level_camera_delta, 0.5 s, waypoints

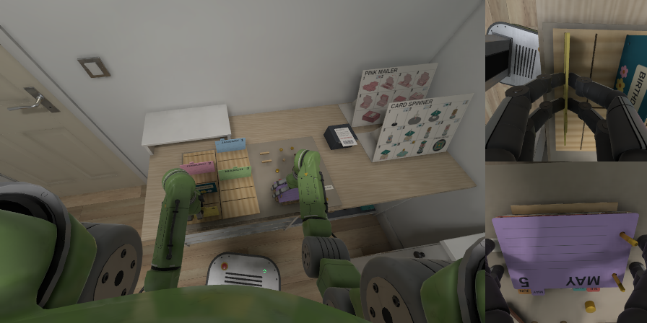R 229 826 343, 1 100 -2, -99 1 -15, 126, tips 18 -90 136, 18 89 137, -18 89 137, -18 -89 136. L -181 746 222, 0 100 0, -16 0 99, 0, tips 18 6 145, 18 -6 145, -18 -6 145, -18 6 145. Base. Camera 853, 0 86 52, 100 0 0

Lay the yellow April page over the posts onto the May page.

R500458499502500500500t500499500i500501500m500502499r500499499 L542404512499500500500t500480489i500530481m500530481r500470481 B500500500
